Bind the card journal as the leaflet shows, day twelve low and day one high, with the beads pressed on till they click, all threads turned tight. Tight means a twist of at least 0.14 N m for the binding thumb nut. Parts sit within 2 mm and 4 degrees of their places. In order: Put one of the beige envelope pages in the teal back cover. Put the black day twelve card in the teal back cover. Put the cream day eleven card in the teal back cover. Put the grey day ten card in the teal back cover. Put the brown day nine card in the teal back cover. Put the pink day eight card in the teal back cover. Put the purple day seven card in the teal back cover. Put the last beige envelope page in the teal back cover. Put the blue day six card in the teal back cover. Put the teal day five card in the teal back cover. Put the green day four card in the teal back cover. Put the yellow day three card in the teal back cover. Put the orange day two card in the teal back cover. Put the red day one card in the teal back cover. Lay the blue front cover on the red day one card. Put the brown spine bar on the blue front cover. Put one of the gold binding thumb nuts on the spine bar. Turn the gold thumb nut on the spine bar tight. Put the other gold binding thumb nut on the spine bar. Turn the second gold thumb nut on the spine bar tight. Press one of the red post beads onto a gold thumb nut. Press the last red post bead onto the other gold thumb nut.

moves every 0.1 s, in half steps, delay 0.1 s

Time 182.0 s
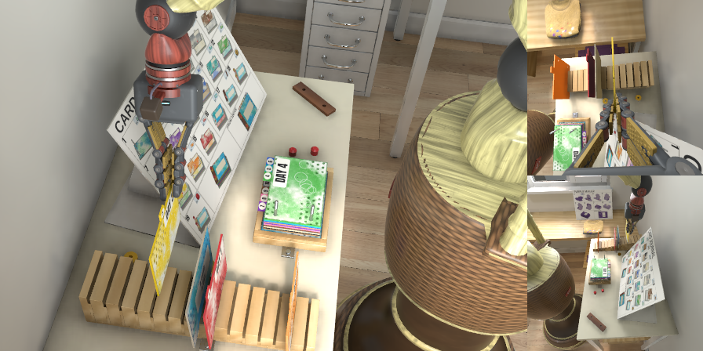C550 R479711426500594465401505513002e567588456

R578444574501498502500
R582468577501498502500
R585490580
R587508580502500500500
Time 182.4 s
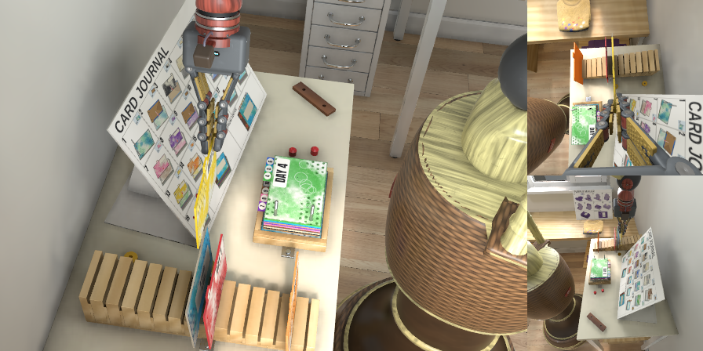C550 R495704442497594465401502513002e584581461

R589520581502500500500
R591526581
R590528583502500500500
R585534580
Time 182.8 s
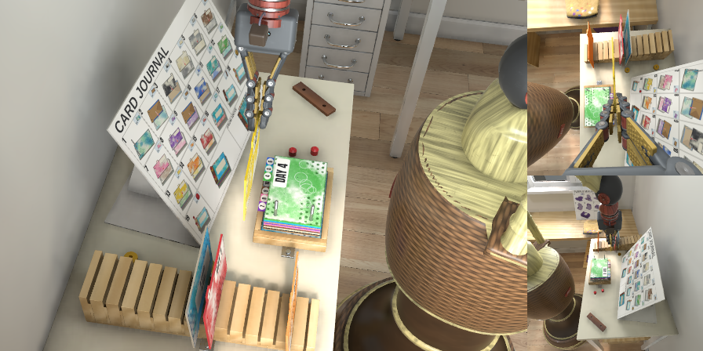C550 R513709459496594465401500514002e596579464

R577542571502498500500
R565556562
R552566555
R539564543
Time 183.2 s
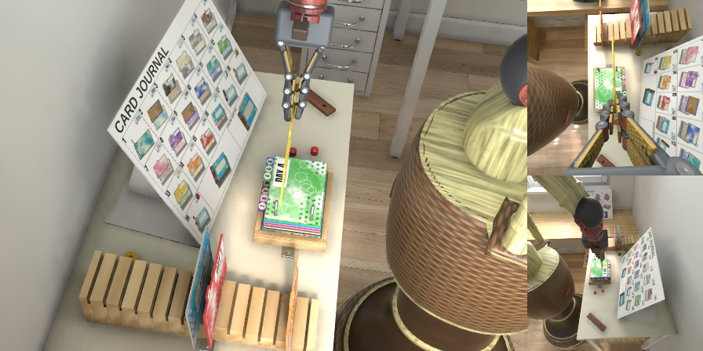C550 R527720472495594465401500513002e597580468

R527552530
R516536517
R511520507502500500510
R506508501502500500507
